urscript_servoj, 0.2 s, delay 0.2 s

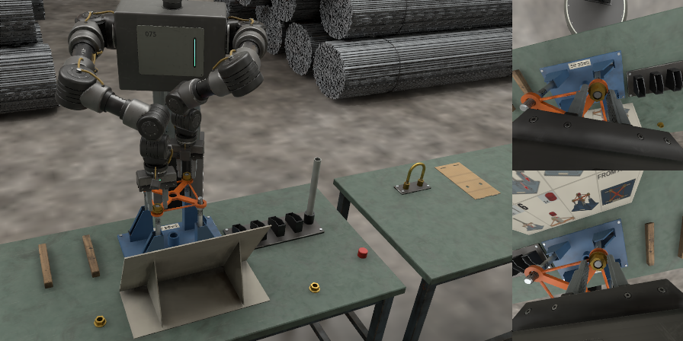R joints 86 1 -106 82 -74 -1 154, 507 -17 239, 0 0 -100, 31 -95 0, 34. L joints 96 -3 -124 126 -58 -13 -152, 327 61 238, 0 0 -100, 8 100 0, 34. Torso joints 918. Base. Camera 1850 148 1230, -84 8 -54, 5 100 7
servoj([1.5070, 0.0091, -1.8504, 1.4286, -1.2832, -0.0236, 2.6821]) # right
rq_move(175) # right
servoj([1.6824, -0.0451, -2.1570, 2.1934, -1.0166, -0.2320, -2.6533]) # left
rq_move(175) # left
set_torso([0.918])
set_base([0.000, 0.000, 0.0000])

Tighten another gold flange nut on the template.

servoj([1.5396, -0.0035, -1.9194, 1.4360, -1.2200, 0.0192, 2.5110]) # right
servoj([1.6704, -0.0405, -2.1531, 2.1887, -1.0250, -0.2367, -2.4690]) # left
set_torso([0.921])
set_base([0.000, 0.000, -0.0004])
